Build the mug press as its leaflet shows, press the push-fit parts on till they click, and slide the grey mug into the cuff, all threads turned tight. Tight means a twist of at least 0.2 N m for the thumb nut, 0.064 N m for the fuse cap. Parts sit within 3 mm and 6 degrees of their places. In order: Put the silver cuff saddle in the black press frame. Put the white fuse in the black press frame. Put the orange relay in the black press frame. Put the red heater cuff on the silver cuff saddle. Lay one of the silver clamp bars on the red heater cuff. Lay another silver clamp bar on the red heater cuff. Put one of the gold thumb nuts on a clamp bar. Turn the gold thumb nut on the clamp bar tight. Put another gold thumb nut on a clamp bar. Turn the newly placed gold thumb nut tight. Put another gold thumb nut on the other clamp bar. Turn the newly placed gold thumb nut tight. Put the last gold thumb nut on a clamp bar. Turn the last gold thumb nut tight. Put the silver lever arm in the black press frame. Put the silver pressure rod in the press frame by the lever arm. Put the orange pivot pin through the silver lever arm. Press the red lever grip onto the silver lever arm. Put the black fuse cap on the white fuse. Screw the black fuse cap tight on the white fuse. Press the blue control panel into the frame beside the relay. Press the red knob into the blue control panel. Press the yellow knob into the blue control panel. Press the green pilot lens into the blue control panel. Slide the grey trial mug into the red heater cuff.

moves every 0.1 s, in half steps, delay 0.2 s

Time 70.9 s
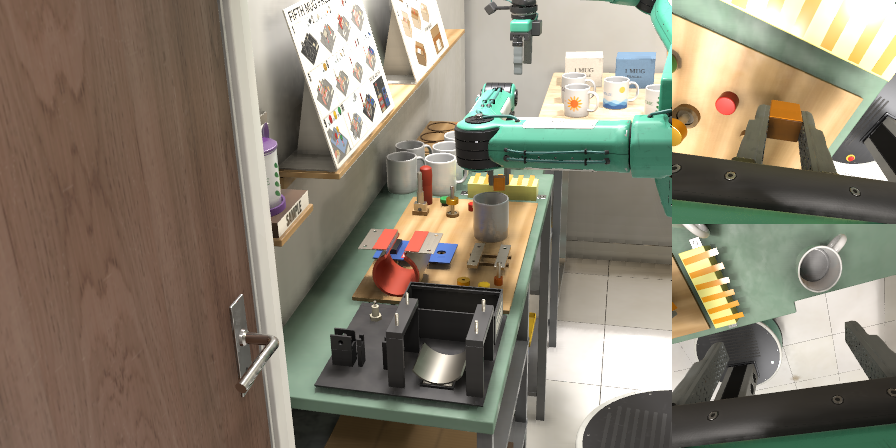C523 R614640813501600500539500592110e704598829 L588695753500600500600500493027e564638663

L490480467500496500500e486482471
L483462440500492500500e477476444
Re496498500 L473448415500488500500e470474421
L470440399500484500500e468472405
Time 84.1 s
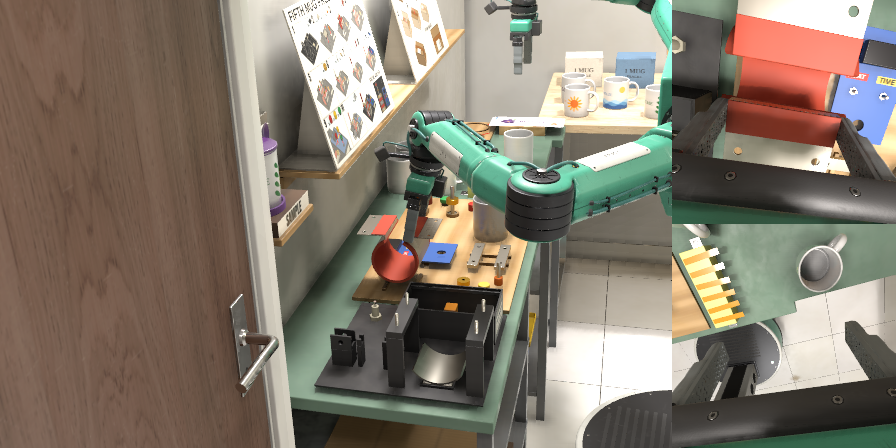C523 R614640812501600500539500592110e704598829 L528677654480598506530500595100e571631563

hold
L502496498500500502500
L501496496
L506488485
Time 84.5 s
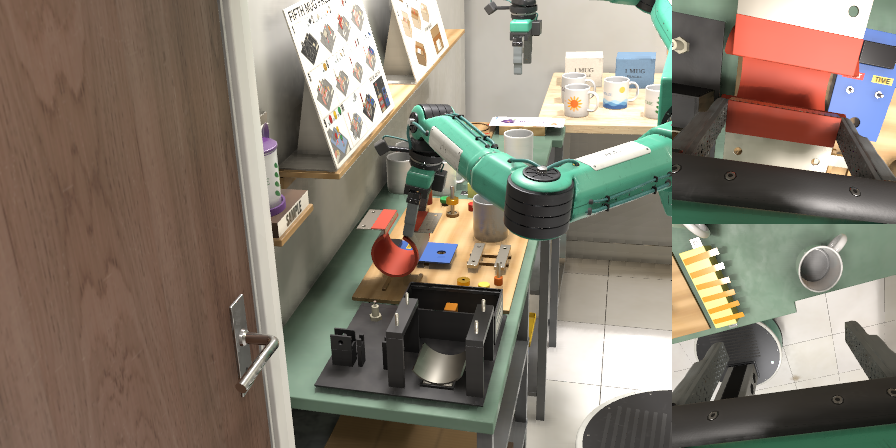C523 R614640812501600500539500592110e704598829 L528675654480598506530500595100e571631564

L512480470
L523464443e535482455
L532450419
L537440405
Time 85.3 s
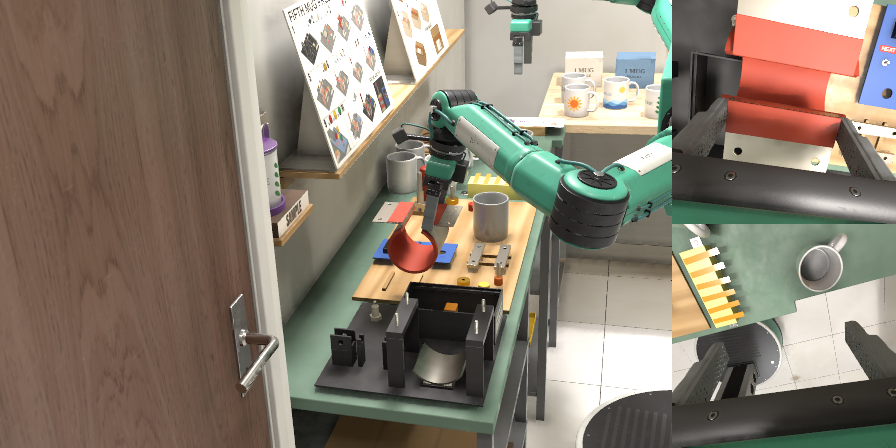C523 R614640812501600500539500592110e705598829 L536662630480598507530500595100e586628547

L527466394
L519484391
L510500388
L500514387
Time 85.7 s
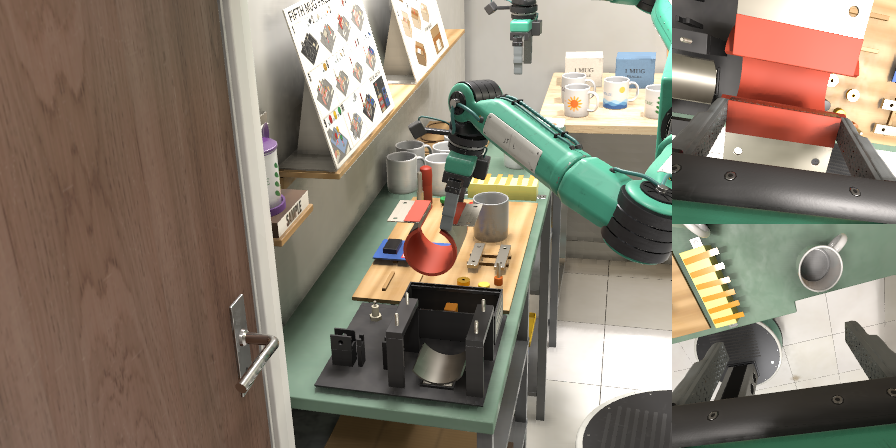C523 R614640812501600500539500592110e704598829 L542654608480598507530500595100e602629534

L494522386
L488526389
Re498500500 L487530391e554512483
L489534409
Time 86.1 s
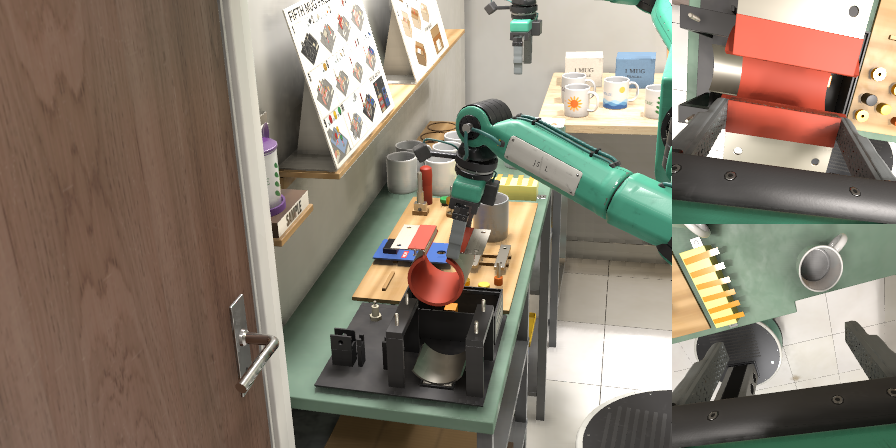C523 R614640812501600500539500592110e704598829 L541658585480598507530499595100e620631526

L491536431500500500500
L495538458
L500540484
L504540498
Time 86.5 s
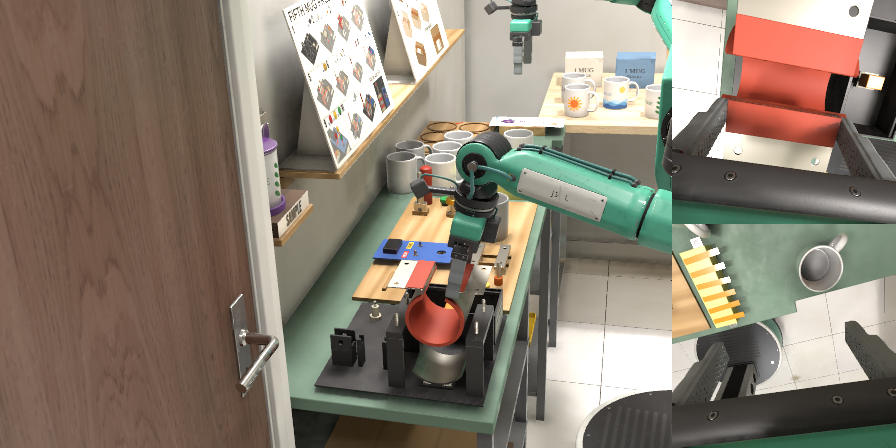C523 R614640812501600500539500592110e704598829 L538666567481598507530499595100e630633522

L504536501
L502526502
L502514500
L502504500
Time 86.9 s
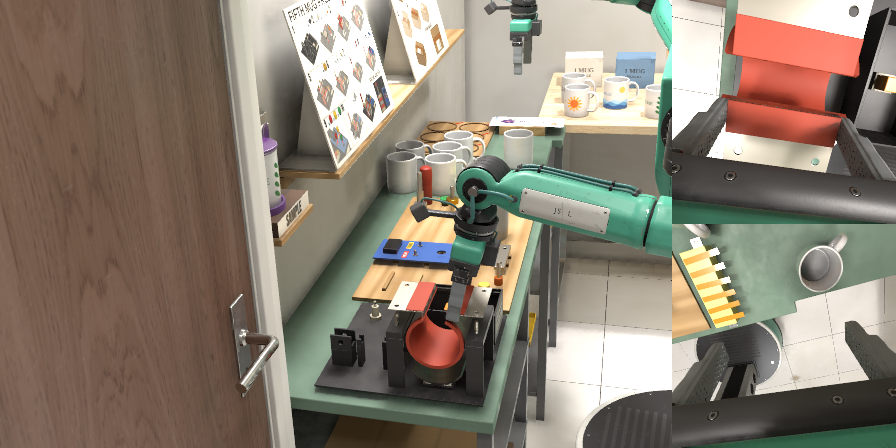C523 R614640812501600500539500592110e704598829 L538675566480598507530499595100e632632522

hold
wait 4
L502494504
hold
hold
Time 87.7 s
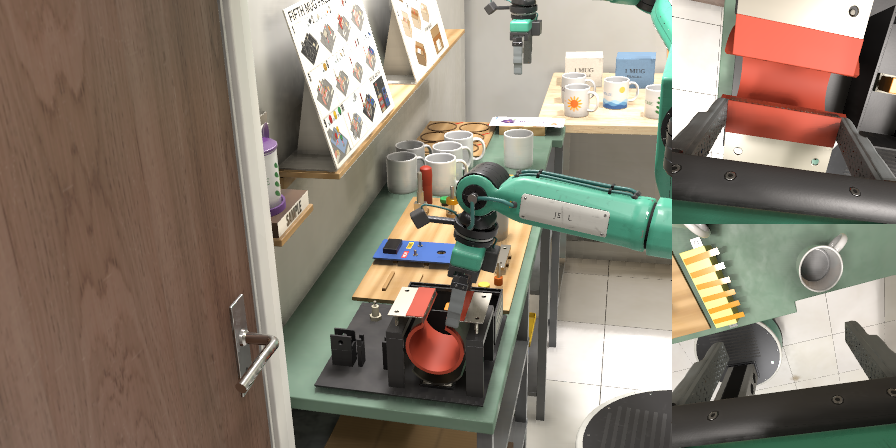C523 R614640812501600500539500592110e704598829 L538677566481598507530499595100e632632522

hold
L502498502500500502500
L502500502
L502502500
L502502500
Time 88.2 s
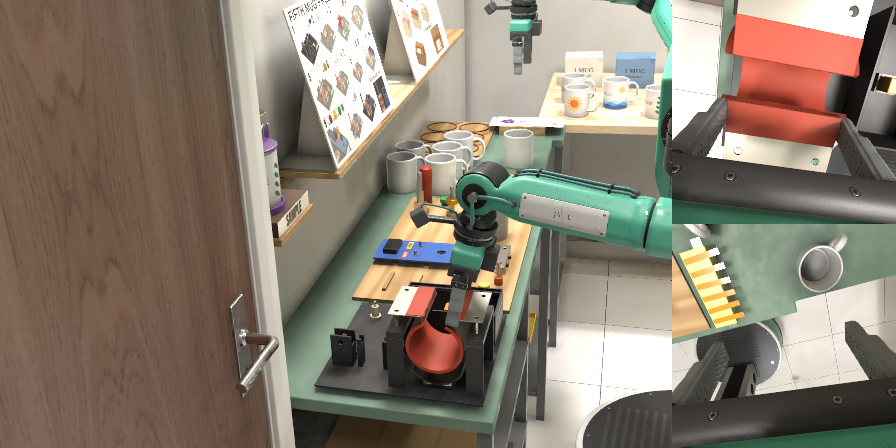C523 R614640812501600500539500592110e704598829 L538677567480598507530500595100e632632522

L502504500
L504504501
hold
hold
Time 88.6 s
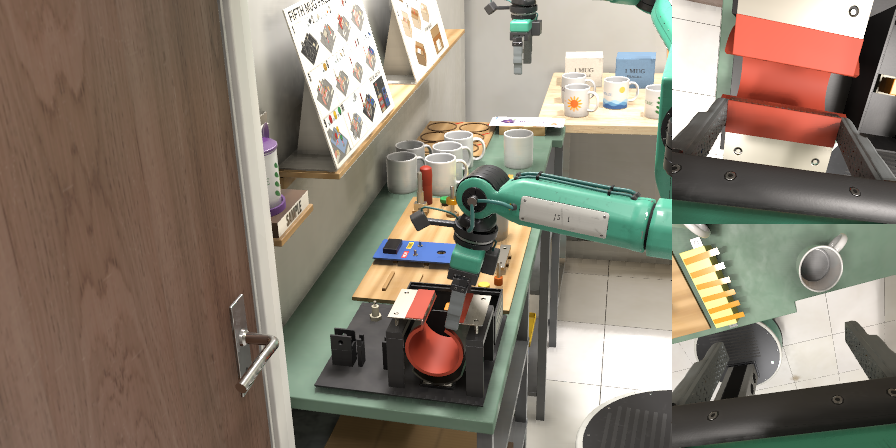C523 R614640812501600500539500592110e704598829 L538678567480598507530500595100e632632522

L502496500
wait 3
L502502502
L502510502
L502514502
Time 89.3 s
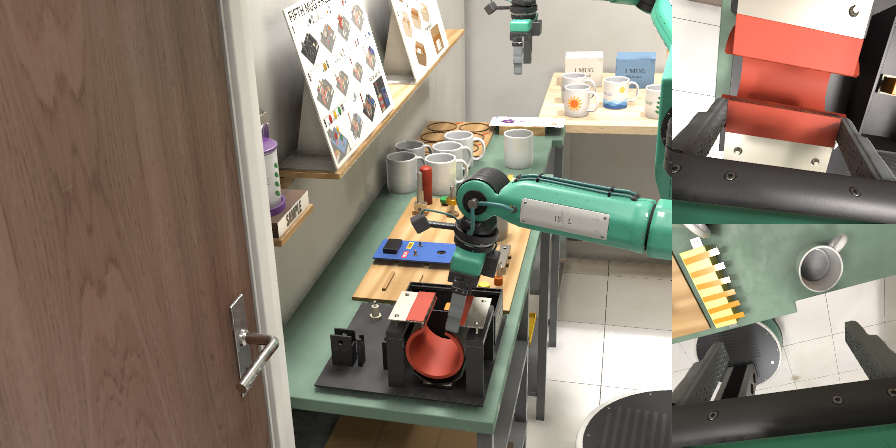C523 R614640812501600500539500592110e704598829 L538679567480598507530500595100e633632522

L504512501
L504508501
L502504500500500502510
L502500500
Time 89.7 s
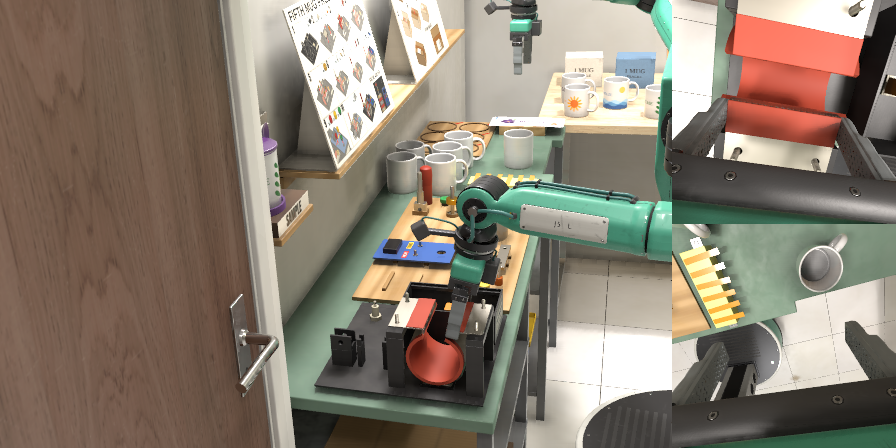C523 R614640812501600500539500592110e704598829 L538683567480598507530500595100e633632522

L502498500500500500500
hold
hold
L502488500
